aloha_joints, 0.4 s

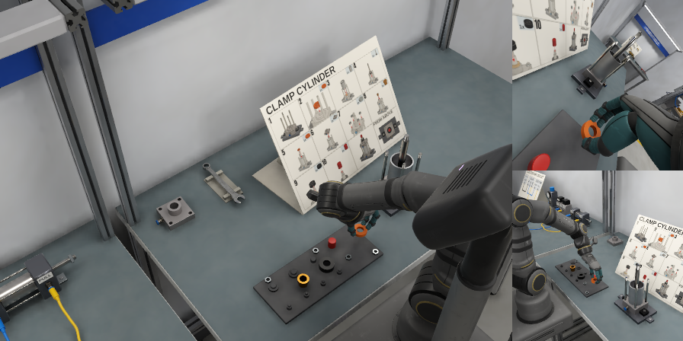R joints -24 -8 -10 136 -39 69 127, 323 -43 60, 0 0 -100, -4 -100 0, 26, tips 12 20 105, 20 57 105, 5 59 105. Torso joints 511. Base. Camera -277 667 1220, 56 -39 -72, -60 -80 -3
[-0.415, -0.134, -0.169, 2.379, -0.688, 1.204, 2.222, 0.32, 0.012, 0.020, 0.105, 0.020, 0.057, 0.105, 0.005, 0.059, 0.105, 0.511, 0.000, 0.000, 0.000]

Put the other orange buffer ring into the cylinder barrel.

[-0.375, -0.247, -0.348, 2.194, -0.753, 1.316, 1.886, 0.13, 0.013, 0.034, 0.102, 0.019, 0.050, 0.104, 0.005, 0.053, 0.103, 0.511, 0.000, 0.000, 0.000]
